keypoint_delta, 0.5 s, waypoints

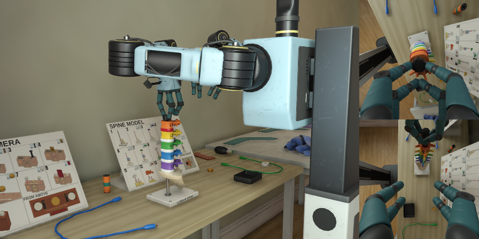R 94 95 1315, -26 92 -29, -74 0 67, 57, tips 19 -37 131, 19 37 131, -19 37 131, -19 -37 131. L -31 156 1203, 8 100 4, -52 1 85, 21, tips 18 18 130, 19 -19 130, -19 -5 126, -19 5 126. Base. Camera 466, 0 15 99, 100 1 0

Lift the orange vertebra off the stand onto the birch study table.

R500500499504500497497500503t500500499i500500500m500500500r500500499 L493499502472501469481501551t500477489i500534482m500518489r500482489 B500500500
